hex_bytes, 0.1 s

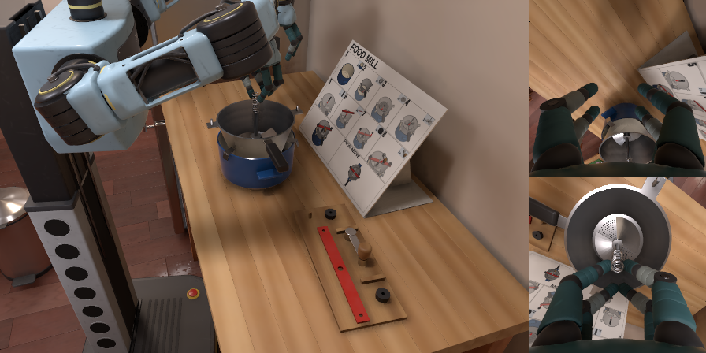R -8 459 917, 0 100 0, -71 0 70, 11, tips 18 -14 131, 19 13 131, -19 8 129, -19 -7 129. L 40 445 1145, 0 100 0, 92 0 -40, 52, tips 19 34 131, 19 -34 131, -19 -34 131, -19 34 131. Base. Camera 680, 0 61 79, 100 0 0

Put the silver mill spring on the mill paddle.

8027FC899800800800FFF800800800800800800800800800800800800800800800800800800885800800800800800800800800800800800800800800800
